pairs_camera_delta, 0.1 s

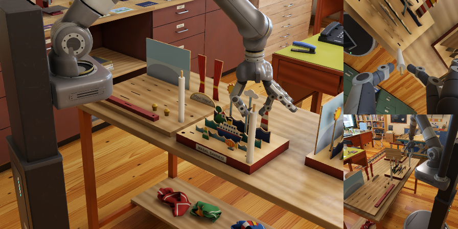R 264 -15 1583, 6 89 44, 100 -7 0, 33, tips 0 -29 175, 30 125 157, 0 27 178, -30 122 159. Base. Camera 917, 0 -90 -44

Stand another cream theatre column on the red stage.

position x=-1 y=-24 z=-4 rotation rx=+0.0 ry=-0.4 rz=-0.1 grip=+1 thumb thumb_x=+0 thumb_y=-1 thumb_z=+0 index index_x=+0 index_y=+0 index_z=+0 middle middle_x=+0 middle_y=+1 middle_z=+0 ring ring_x=+0 ring_y=+3 ring_z=-3 | base forward=+0 left=+0 turn_left=+0.0
